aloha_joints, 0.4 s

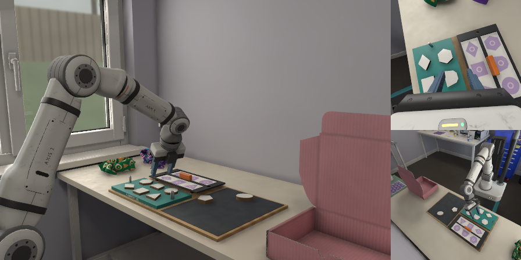R joints 1 21 97 36 57 -90, 619 97 79, 16 48 -86, 94 -33 -1, 53. Torso joints 226. Camera -224 -756 417, 76 63 -16, 64 -77 -1
[0.020, 0.370, 1.701, 0.622, 0.991, -1.579, 0.48, 0.226]

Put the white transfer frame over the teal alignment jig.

[-0.041, 0.356, 1.719, 0.495, 0.695, -0.987, 0.69, 0.226]
